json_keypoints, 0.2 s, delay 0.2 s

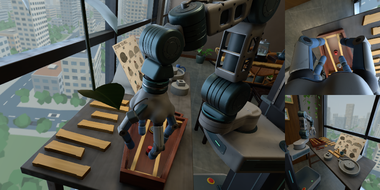R 466 206 149, 0 0 -100, 22 -98 0, 69, tips 0 -44 158, 44 0 157, 0 44 157, -44 0 158. Base. Camera 540 571 482, -11 -88 -46, -99 8 10
{"arm": {"points": [466.4, 206.5, 269.2, 456.5, 249.8, 149.1, 475.8, 162.8, 149.2], "thumb": [0.0, -43.8, 157.6], "index": [44.2, 0.0, 157.4], "middle": [0.0, 44.3, 157.2], "ring": [-44.3, 0.0, 157.7]}, "base": [0.0, 0.0, 0.000]}

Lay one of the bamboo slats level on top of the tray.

{"arm": {"points": [477.6, 181.3, 269.0, 472.3, 225.4, 148.9, 482.5, 136.9, 149.1], "index": [44.5, 0.0, 157.3], "middle": [0.0, 44.5, 157.1], "ring": [-44.1, 0.0, 157.6]}}
